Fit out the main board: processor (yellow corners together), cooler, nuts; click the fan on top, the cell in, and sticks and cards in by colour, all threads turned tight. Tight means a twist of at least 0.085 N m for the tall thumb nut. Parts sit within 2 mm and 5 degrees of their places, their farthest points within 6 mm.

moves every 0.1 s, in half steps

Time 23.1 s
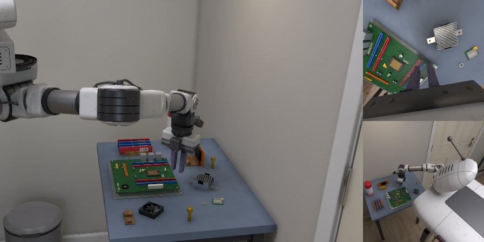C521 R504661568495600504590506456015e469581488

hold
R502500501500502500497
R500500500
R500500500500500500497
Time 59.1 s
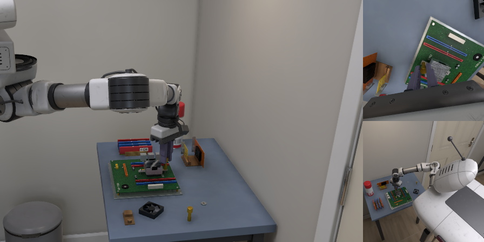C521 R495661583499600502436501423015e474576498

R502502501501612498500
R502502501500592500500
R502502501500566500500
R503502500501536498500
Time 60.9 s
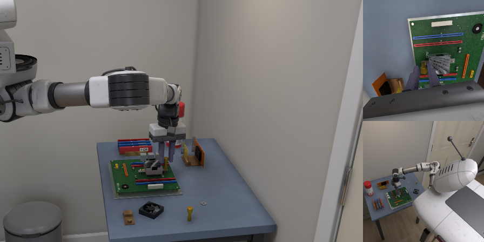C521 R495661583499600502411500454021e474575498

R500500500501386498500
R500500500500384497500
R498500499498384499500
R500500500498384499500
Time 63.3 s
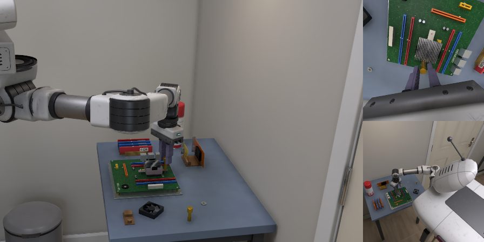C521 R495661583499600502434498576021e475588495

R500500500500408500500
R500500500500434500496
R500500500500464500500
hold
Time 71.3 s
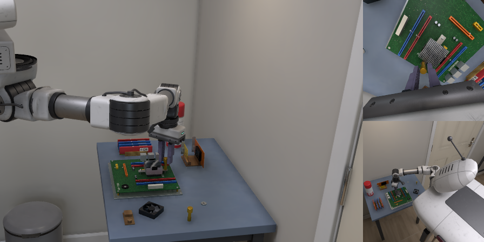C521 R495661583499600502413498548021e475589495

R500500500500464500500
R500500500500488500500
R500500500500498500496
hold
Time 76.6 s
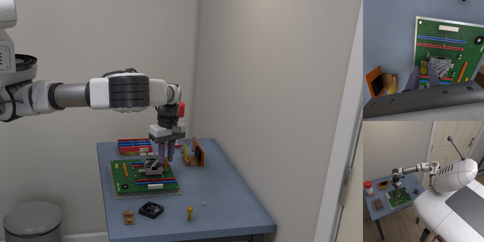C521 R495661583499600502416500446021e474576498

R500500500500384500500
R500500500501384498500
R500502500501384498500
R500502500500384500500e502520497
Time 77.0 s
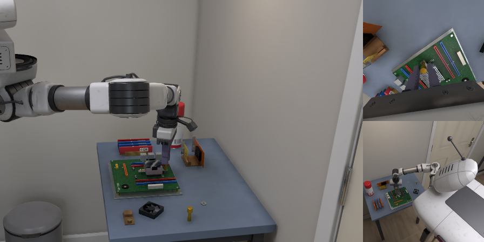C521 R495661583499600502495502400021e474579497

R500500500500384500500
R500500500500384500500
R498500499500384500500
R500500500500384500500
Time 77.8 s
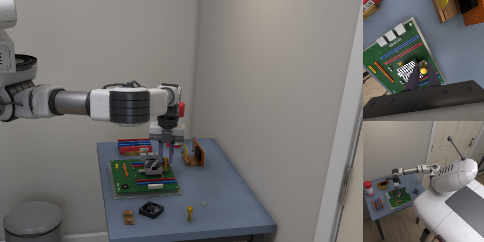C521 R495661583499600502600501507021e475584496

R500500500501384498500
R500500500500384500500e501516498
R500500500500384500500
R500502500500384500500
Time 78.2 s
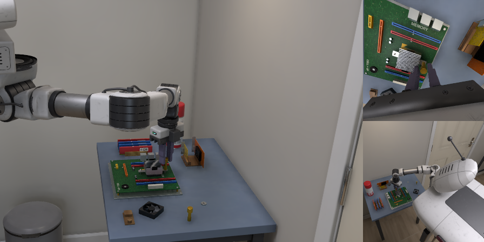C521 R495661583500600502561499579021e475587495

R500500500500384500500
R499500502500384500500
R500500500500384500500
R500500500500384500500
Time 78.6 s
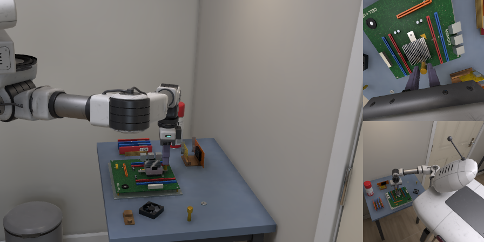C521 R495661583499600502492498600021e475588495

R500500500500386500500
R500500500500386500500
R500500500500388500500
R500500500500406500500
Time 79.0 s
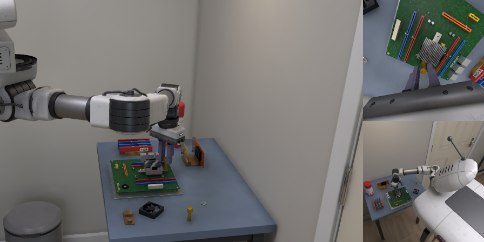C521 R495661583499600502416498554021e475588495

R500500500500432500496
R500500500500464500500
hold
R500500500500498500496
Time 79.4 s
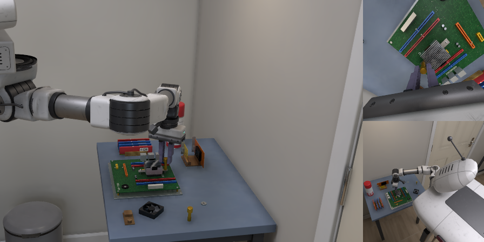C521 R495661583499600502406498533015e475589495

hold
R499500502500500500496
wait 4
R500500500500524500500e500504500
R499500502500552500500
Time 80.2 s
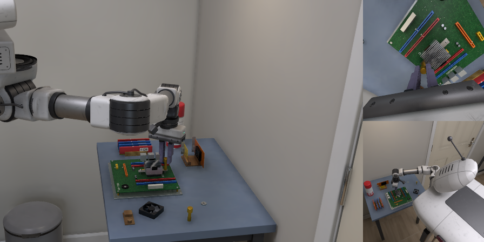C521 R495661583499600502408498539015e475589495

R499500502500582500500
R499500502500602500500
R500500500500612500500
R500500500500614500500
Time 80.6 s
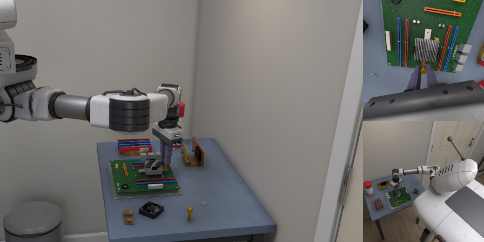C521 R495661583499600502453498588015e475588495

R500500500500616500500
R500500500500616500500e500498500
R500500500500616500500
R500500500500616500500
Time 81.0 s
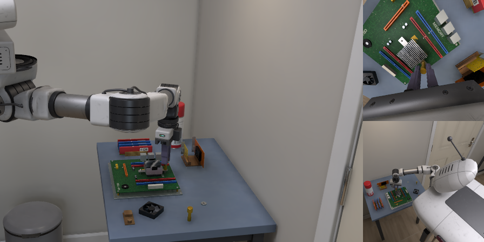C521 R495661583499600502525498597015e475587495

R500500500499616502500
R500500500499616502500
R500500500500616500500
R500500500500616500500
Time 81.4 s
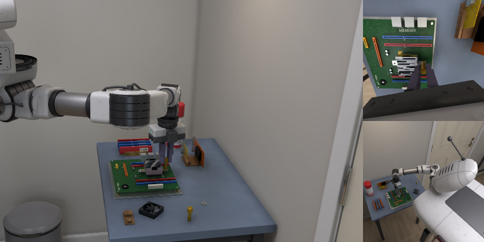C521 R495662583499600502593500536015e475585496

R500500500500616500500
R500500500500616500500
R500500500500616500500e500498500
R498500499500616500500
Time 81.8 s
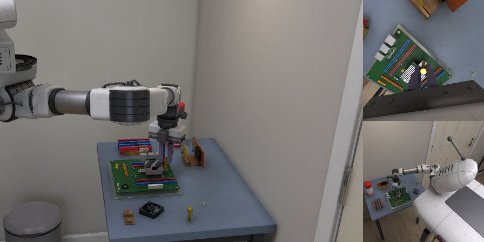C521 R495662583500600502593501464015e475583496

R498500499500616500500
R498500499500614500500
R500500500500614500500
R500500500502616501500
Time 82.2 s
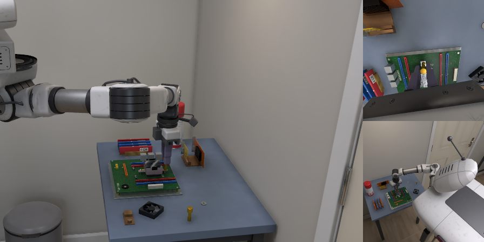C521 R495662583500600502525502403015e475582497

R500500500502616501500
R500498500500616500500
R500498500500616500500
R500498500500616500500
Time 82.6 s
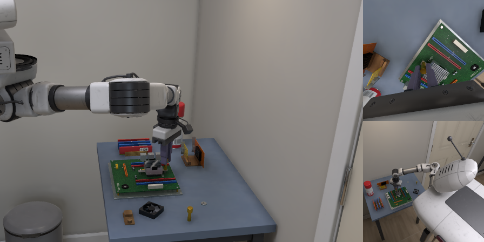C521 R495662583499600502444501417015e474579498

R500498500500616500500
R500498500500612500500
R500498500500592500500
R500498500500566500500
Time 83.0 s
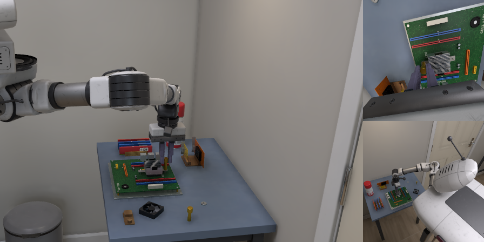C521 R495662583499600501404500474015e474575499

R500498500500536500500
R500498500500514500510
R500498500500502500506
hold
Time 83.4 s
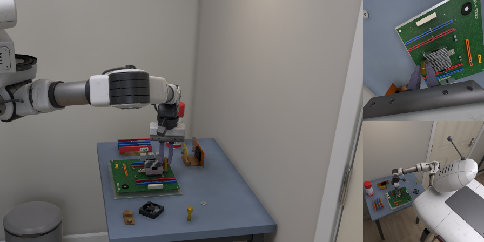C521 R495662583499600501400499496015e474575499

hold
hold
hold
hold
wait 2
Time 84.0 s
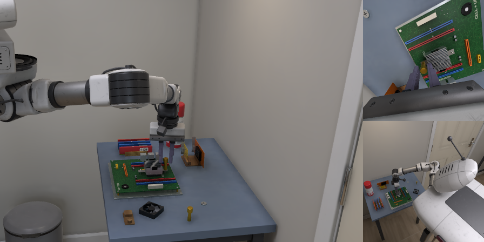C521 R495662583499600501400499496021e474574499

R500500500500478500500
R500500500500450500500
R500500500500420500500
R500500500500398500500
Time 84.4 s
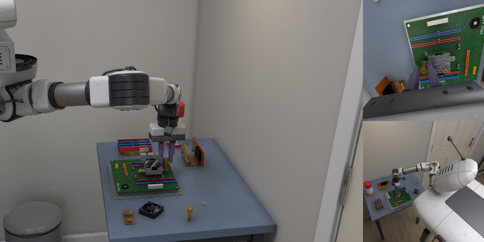C521 R495662583499600502407500464021e474576499

R500500500500386500500e501522491
R500500500500384500500
R500502500500384500500
R500502500500384500500
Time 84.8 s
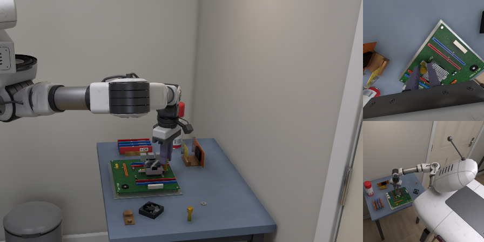C521 R495662583499600502464501407021e474579497

R500500500500384500500
R500500500500384500500
R500500500500384500500
R500500500500384500500
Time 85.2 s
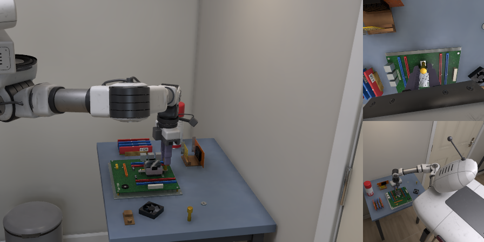C521 R495662583499600502546502411021e474582497

R500500500500384500500
R500500500500384500500
R500500500500384500500e501516496
R500500500500386500500
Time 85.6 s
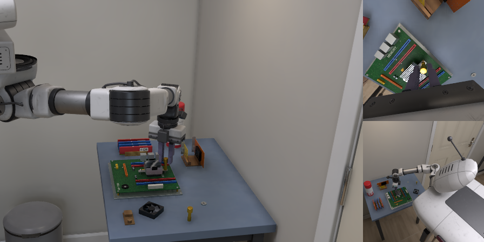C521 R495662583499600502597501476021e475584496

R500500500500386500500
R500500500500384500500
R500500500500384500500
R500500500500384500500
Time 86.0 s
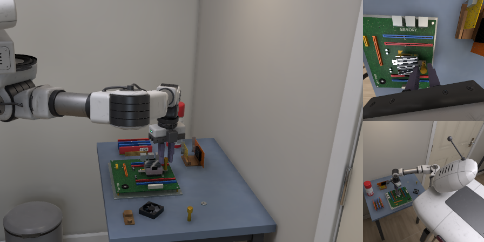C521 R495661583500600502583499556021e475586496

R500500500500384500500
R499500502500384500500
R499500502500384500500
R500502500500384500500e502514501
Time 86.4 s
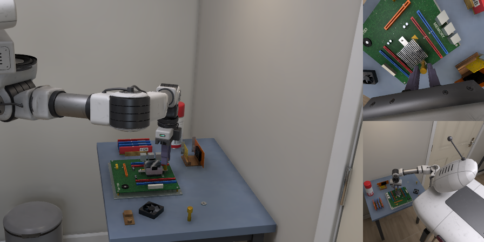C521 R495661583500600502523498597021e475587496

R500502500500384500500
R500500500500384500500
R500498500500384500500
R500500500500388500500
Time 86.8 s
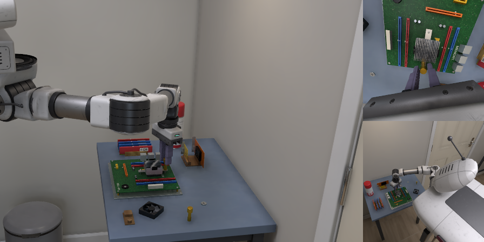C521 R495661583499600502434498575021e475589495

R500500500500408500500
R500500500500434500496
R500500500500464500500
hold
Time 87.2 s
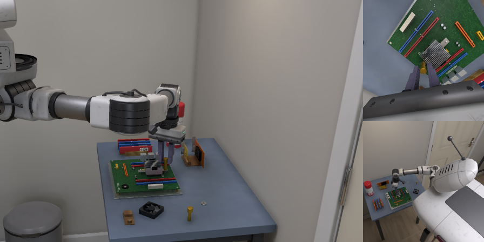C521 R495661583499600502406499535021e475589495

hold
hold
R500500500500500500496
hold
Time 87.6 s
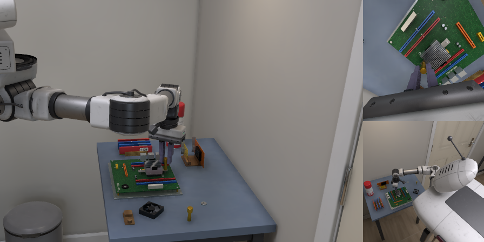C521 R495662583499600502406499533015e475589495

R500500500500500500496
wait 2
R500500500500524500500
R500500500500550500500
R500500500500580500500
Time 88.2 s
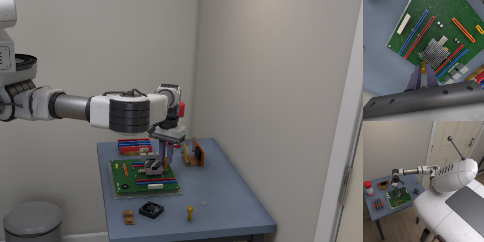C521 R495662583499600502413499549015e475589495

R500500500500602500500e500502500
R500500500500612500500
R500500500500614500500
R500500500500616500500
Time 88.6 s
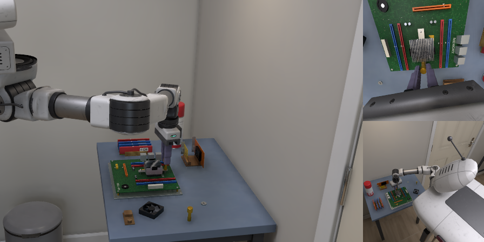C521 R495662583500600502472498596015e475588495

R500500500500616500500
R500500500500616500500
R500500500500616500500
R500500500500616500500
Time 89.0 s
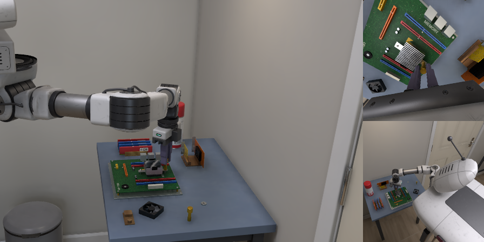C521 R495662583500600502554499584015e475587496

R500500500500616500500
R500500500502616501500
R500500500502616501500
R500500500500616500500
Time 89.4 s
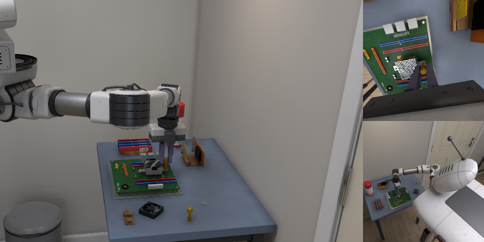C521 R495662583499600502599500517015e475585496

R500500500500616500500
R500500500500618500500
R498500499500618500500
R500500500500618500500
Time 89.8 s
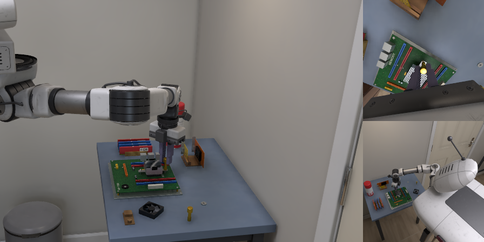C521 R495662583500600502578502438016e474583496

R500500500500616500500e500498503
R500500500500616500500
R500500500500618500500
R500500500500618500500
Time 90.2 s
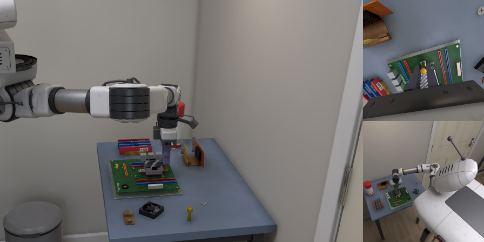C521 R495662583500600502516502401015e474581497

R500498500502618501500
R500498500502618501500
R500498500500618500500
R500500500500618500500
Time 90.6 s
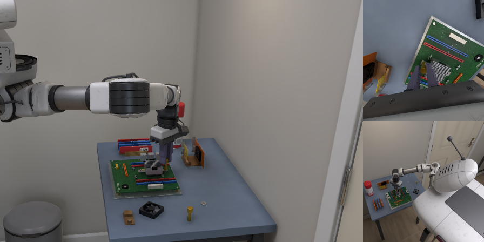C521 R495662583499600502437501423016e474579498

R500500500500614500500
R500500500500594500500
R500500500500568500500
R500500500502538501500
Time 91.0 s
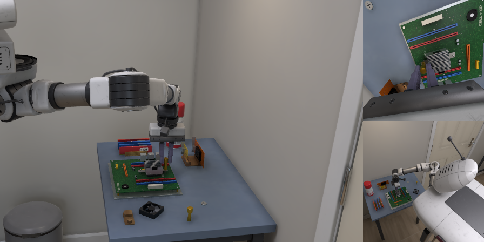C521 R495662583500600502401500489015e474576499

R500500500500514500510
R501500498500502500506
hold
hold
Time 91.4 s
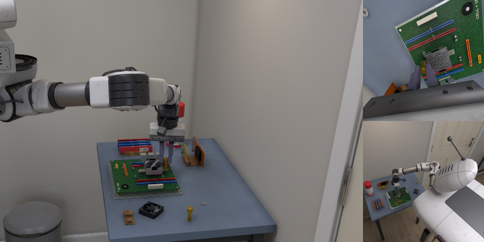C521 R495662583499600502400500495015e474576499

hold
hold
hold
hold
R499500502500478500500
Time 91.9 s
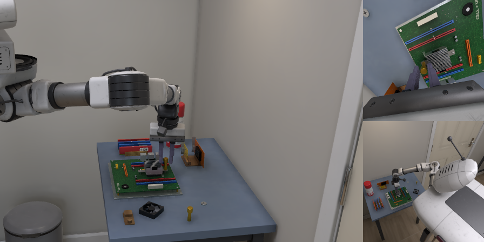C521 R495662583500600502400500495021e474576498

R499500502500452500500
R500500500500422500500
R500500500500400500500
R500500500500388500500
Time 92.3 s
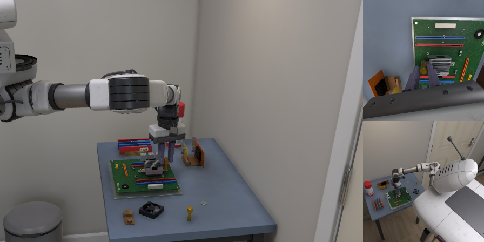C521 R495662583499600502416501446021e474577498

R500500500500386500500
R500500500500386500500
R500500500498386499500e502518497
R500500500498388499500
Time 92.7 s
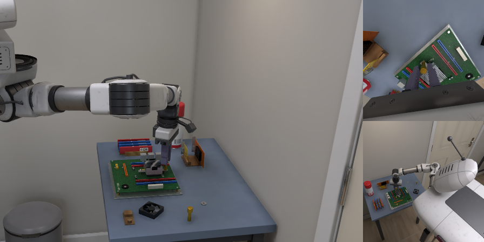C521 R495662583499600502483501401021e474580497

R500500500500388500500
R500500500500386500500
R500500500500390500500
R500500500500410500500
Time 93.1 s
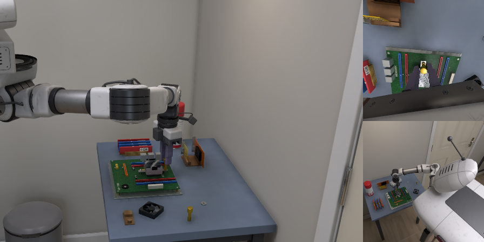C521 R495662583499600501560502420021e475583497

R500500500500434500500
R500500500500464500500
hold
hold
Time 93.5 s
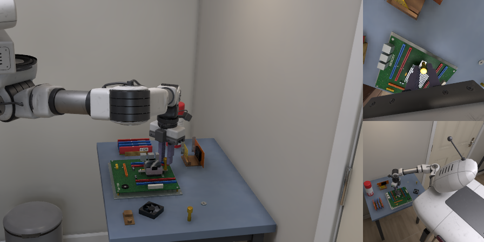C521 R495662583499600501582501442021e475583497

R500500500500500500496
hold
hold
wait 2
R500500500500500500496
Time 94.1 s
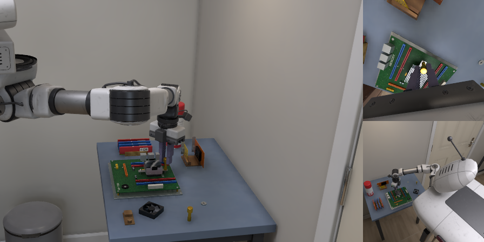C521 R495662583499600501582501442017e475583497

hold
R500500500500500500496
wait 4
R500500500500524500500
R500500500500550500500
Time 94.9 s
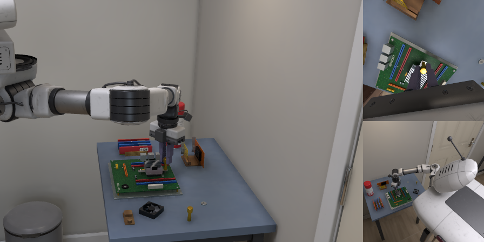C521 R495662583499600501578501438015e475583497

R500500500500580500500
R500500500500602500500
R500500500500612500500
R500500500500616500500e500498500
